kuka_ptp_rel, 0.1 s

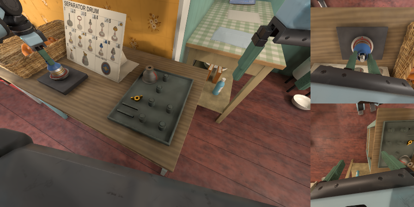R joints 152 40 -90 109 -61 100 -109, 431 -170 280, 0 0 -100, 0 100 0, 110. L joints 130 61 -95 55 92 -94 -34, 561 594 120, 0 0 -100, 46 89 0, 30. Torso joints 349. Base. Camera 205 16 440, 57 13 -81, 22 -98 0

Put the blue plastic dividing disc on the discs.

L: PTP_REL {A1 -0.05, A2 0.03, A3 0.00, A4 0.19, A5 0.01, A6 0.06, A7 0.16}
L: GRIP(20.1)
